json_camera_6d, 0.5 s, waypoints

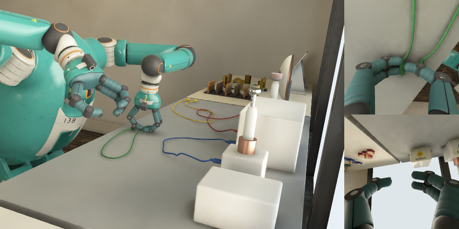R -125 -1 706, 58 73 -35, 64 -15 75, 37, tips 0 -28 129, 12 27 130, -12 27 130. L -100 57 1205, -15 92 35, -98 -19 9, 5, tips 0 14 130, 12 -7 130, -12 -9 131. Base. Camera 1189, 8 -96 -25
{"right": {"position": [-0.125, -0.001, 0.706], "rotation": [-0.498, 0.663, 0.559, 0.643, -0.150, 0.751], "gripper": 0.037, "thumb": [0.000, -0.028, 0.129], "index": [0.012, 0.027, 0.130], "middle": [-0.012, 0.027, 0.130]}, "left": {"position": [-0.100, 0.057, 1.205], "rotation": [-0.153, 0.329, -0.932, -0.977, -0.192, 0.093], "gripper": 0.005, "thumb": [0.000, 0.014, 0.130], "index": [0.012, -0.007, 0.130], "middle": [-0.012, -0.009, 0.131]}, "base": [0.000, 0.000, 0.000]}

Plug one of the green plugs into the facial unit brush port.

{"right": {"position": [-0.125, -0.001, 0.706], "rotation": [-0.498, 0.663, 0.559, 0.643, -0.150, 0.751], "gripper": 0.037, "thumb": [0.000, -0.027, 0.129], "index": [0.012, 0.026, 0.130], "middle": [-0.012, 0.026, 0.130]}, "left": {"position": [-0.078, 0.029, 1.202], "rotation": [-0.241, 0.320, -0.916, -0.962, -0.207, 0.181], "gripper": 0.000, "thumb": [0.000, 0.004, 0.124], "index": [0.012, -0.001, 0.128], "middle": [-0.012, -0.001, 0.126]}, "base": [0.000, 0.000, 0.000]}
